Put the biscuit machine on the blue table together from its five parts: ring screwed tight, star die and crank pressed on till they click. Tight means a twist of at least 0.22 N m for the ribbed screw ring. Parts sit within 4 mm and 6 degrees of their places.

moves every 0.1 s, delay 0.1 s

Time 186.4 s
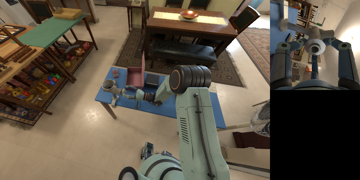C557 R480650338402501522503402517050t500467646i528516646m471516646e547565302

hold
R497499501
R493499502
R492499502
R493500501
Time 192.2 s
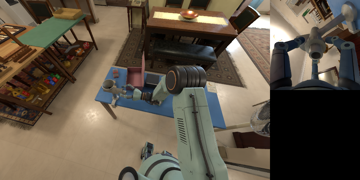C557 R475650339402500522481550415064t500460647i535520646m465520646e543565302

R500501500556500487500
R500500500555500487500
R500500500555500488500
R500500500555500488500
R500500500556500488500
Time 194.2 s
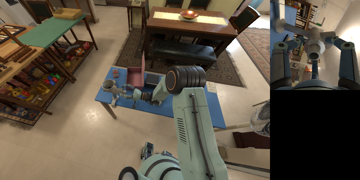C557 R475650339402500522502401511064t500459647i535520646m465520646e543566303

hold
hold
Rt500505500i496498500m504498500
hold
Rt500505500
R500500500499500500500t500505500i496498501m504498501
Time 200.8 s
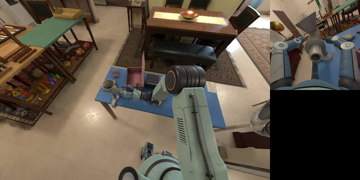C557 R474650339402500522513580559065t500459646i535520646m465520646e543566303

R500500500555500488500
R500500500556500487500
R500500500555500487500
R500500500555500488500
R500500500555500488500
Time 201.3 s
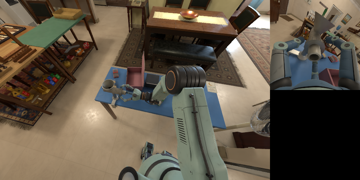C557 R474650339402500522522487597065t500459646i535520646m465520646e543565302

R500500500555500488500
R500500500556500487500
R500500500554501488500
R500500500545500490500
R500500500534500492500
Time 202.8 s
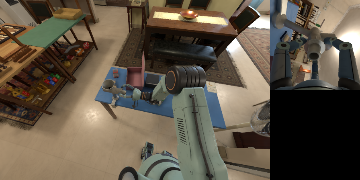C557 R474650339402500522501400505055t500464647i531518647m470518647e543565302

R500500500495500501500t500505499i495497499m505497499
R500500500491500502500t500517495i482490493m518489493
R500500500481500504500t500526490i470484485m529483485
R500500500470500507500t500528488i467481481m533481481
R500500500459500509500m532481482
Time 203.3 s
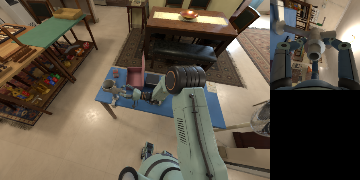C557 R474650339402500522506404527050t500466646i529516646m472517646e543566302

R500499500451500511500t500527489
R500499499447500512500
R500499499446500513500i468482482
R500499499446500513500
R501499500447500512500
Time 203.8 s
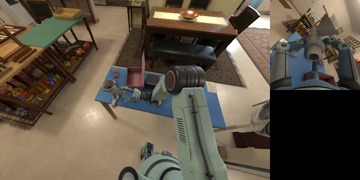C557 R474651339402500522521467592050t500467646i528517646m472517646e543566302

R501499500445500512500
R500499499445500513500
R500499499446500513500
R501499500447500512500
R501499500445500512500
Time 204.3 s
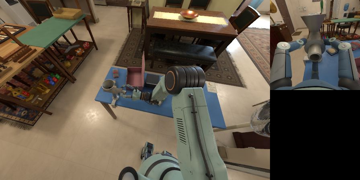C557 R474651339402500522517565574050t500467646i528517646m472517646e543566302

R500499500446500513500i469480482m532481482
R500499500446500513500
R501499500446500512500
R501498500445500512500
R501499500445500513500
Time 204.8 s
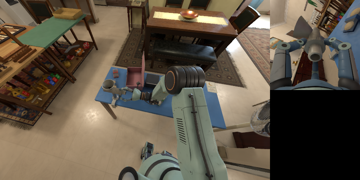C557 R474651339402501522497599484050t500467646i528518646m472518646e543566303

R501499500445500513500
R501499500449500512500
R501499500459500509500
R501499500470500507500
R501499500476500506500
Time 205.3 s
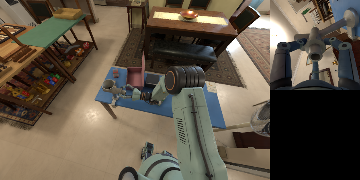C557 R474650339402500522481547414050t500468646i529517646m473518646e543566302

R501499501478500505500
R501499500478500505500
R501500500478500505500
R501500501477500505500i466482483
R501500500477500505500
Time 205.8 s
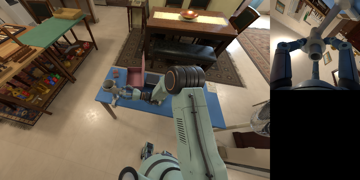C557 R474650339402500522478506403050t500468646i530516646m474519646e542566303

R501500500477500505500
R501501500477500505500i464484482m527477482
R501501500476500506500i463486482m525475483
R500500500501500500500i462488482
Ri460490481m523471483
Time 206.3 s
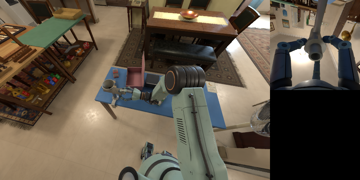C557 R474650340402500522479468408050t500468646i532512646m478523645e542565302

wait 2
Ri463489482m526472482
hold
R500498500493500502500
R500498500483500504500i462490481m525471482
R500498501484500504500
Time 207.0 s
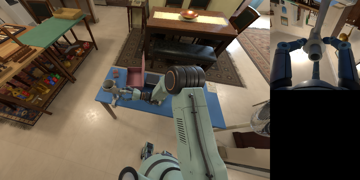C557 R474651339402501522479473406050t500467646i530514646m475521646e542566302

Ri462492481m524469482
hold
Ri461494482m522468482
R500500500500500500500
Ri460494481m522467482
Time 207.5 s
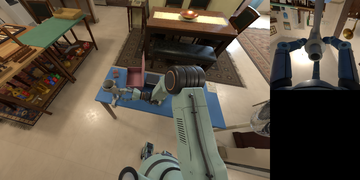C557 R474650340402501522479461410049t500467646i530514646m476521645e542565302

hold
Rt501526489i460493481m522466482
hold
R500500500500500500500
hold
hold
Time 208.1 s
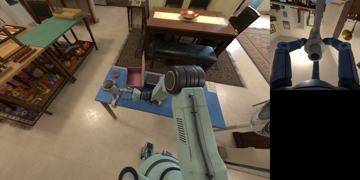C557 R474651339402501522479465409049t500467646i528517646m474519646e542565302

Rt501526489i462492481m522466481
R500499501497500501500t501516495i477491491m517479491
R500499501495500501500t500503499i496499499m503496499
R501498501494500501500t500498500i501501500m499501500
Rt500497500i502503500m496502500
Rt500493500i504505500m491503500
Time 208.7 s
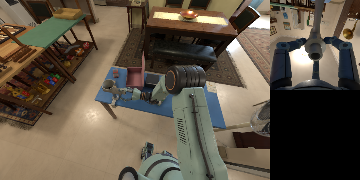C557 R474650340402501522479460410054t500465646i533517647m474520646e542565302

Rt500492501i504505500m490502501
R501500499t500495501i504503500
R504501499t500498500i502501500m496499500
R511500498m499499500
R522500495502500498500i500499500
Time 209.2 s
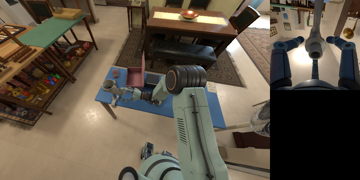C557 R475650339402501522480460411069t500458647i537522647m464522647e543565302

R531497490506499493500
R539490484512497484500
R542484479518495476500
R538480477522493470500
R531479480523490468500
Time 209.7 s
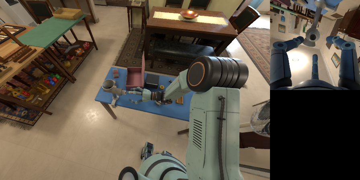C557 R494646332405523520476485404069t500458646i537521647m464521647e555551295

R527479484523488467500
R526482489523486467500
R526484494523484468500
R527487499523481469500
R529491503522479470500
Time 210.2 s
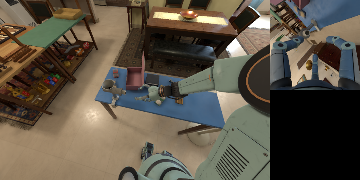C557 R510637326427566519506535406069t500458646i537521647m464521647e556523270

R532494509521477471500
R535497514520475473500
R536501518518474474500
R537505522516472475500
R539508526515470476500
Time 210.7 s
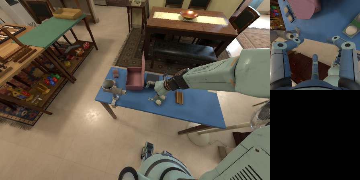C557 R530636332458588522566547441069t500458646i537521647m464521647e555516259

R540510530513469477500
R541513534511467478500
R538516536508466480500
R537519538505464480500
R534522540502463481500
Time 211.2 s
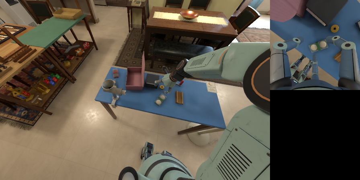C557 R552643350481596522598519503069t500458646i537521647m464521647e558522269

R528525538500464484500
R521529534497466486500
R515531529495469488500
R508529520495477492500
R503525512496483495500
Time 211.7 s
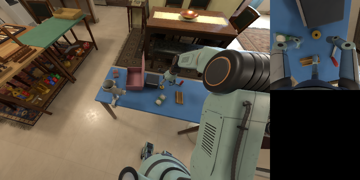C557 R565658368496599510579497561069t500458646i537521647m464521647e560542288

R500517505498490498500
R499509502499495499500
R500504500
hold
hold
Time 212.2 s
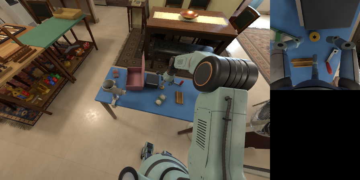C557 R565664370498600507570497571069t500458646i537521647m464521647e560550295

hold
R499508501t500505500i496498500m504497500
R498518501
R497525502i496498500m504497500
R498527502t500505500i496498500m504497500
R499523501i496497500m505498500
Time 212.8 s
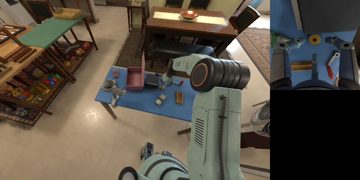C557 R564671370498600507570497571061t500462646i534519647m467519647e559555297

R499517501t500504500i496497500m505498500
R500510501t500504500i496497500m505498500
R500506500t500504500i496498500m504497500
R500502500t500504500i496498500m504497500
Rt500504500i496498500m504497500
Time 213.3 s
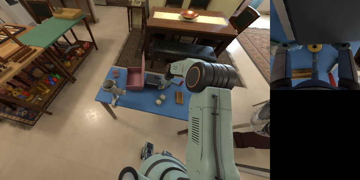C557 R564679370498600507570497571047t500468646i528516647m474516647e560560300

Rt500504500i496498500m504497500
Rt500504500i496498500m505497500
Rt500499500i496498500m501500500
Rt500501500i499499500m502499499
Rt500517493i480489490m521488489
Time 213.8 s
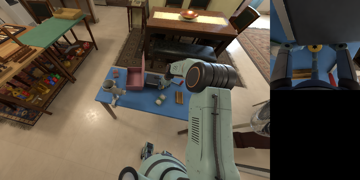C557 R564679370498600507570497571039t500472647i523513647m477513647e559560300

Rt500529485i467481477m535480476
Rt500529485i465480475m535480475
R500500500
hold
R500496500
R500491499
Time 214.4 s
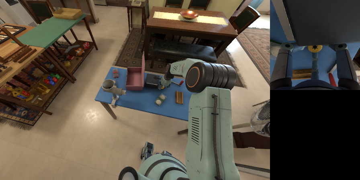C557 R564680370498600507570497571034t500475646i522513646m479512646e560560300

R501482496502500502500
R501473491505500505500
R499464479507500510500t500529484i464479473m536479473
R495459469507500514500t500533481i461477468m539477468
R486462463505500518500t500536478i458475463m542476463
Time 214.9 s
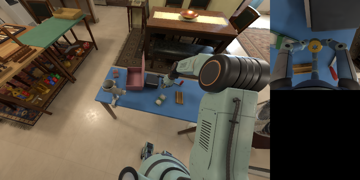C557 R563666364488598515571498571033t500475645i522513646m479512646e562548292

R478469460504499521500t500537476i457474460m543475460
R468478460502498525500
R460485463501497527500
R455492468501496529500
R450497472502496531500
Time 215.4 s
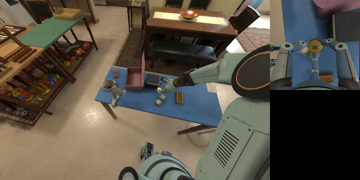C557 R547652344449584519564522573033t500475645i522513646m480512646e566532278

R447501477504498532500
R447504482505500531500
R444506486507502532500
R444506490509505532500
R445506494511509531500
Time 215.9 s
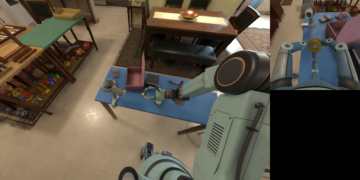C557 R517652334412541525544546577033t500475645i522513646m480512646e567542287

R450506498511511527500
R459506501509511521500
R469505503507509515500
R480504502504506510500
R488503501502504506500t500534479i458475463m542476464
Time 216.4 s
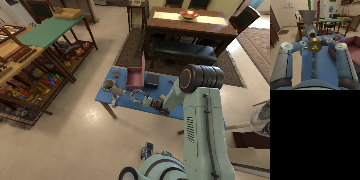C557 R494654334410501543538549578033t500475645i522513646m480512646e556565302

R494502501t500529484i463478471m537479472
Rt500526487i466480476m533481477
hold
hold
R498497501500497500500
R496495502500495500500
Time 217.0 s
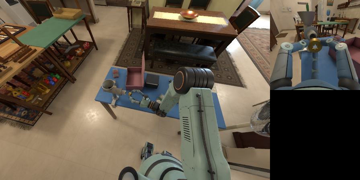C557 R492655334411497546538550578033t500475645i522513646m480513646e552569304

R494494503500493501500
R493493503500492501500
R493494503500492500500
R494495503500492500500t500529485i464478473m536480474
R494497503500493500500t500532482i461477468m539478469
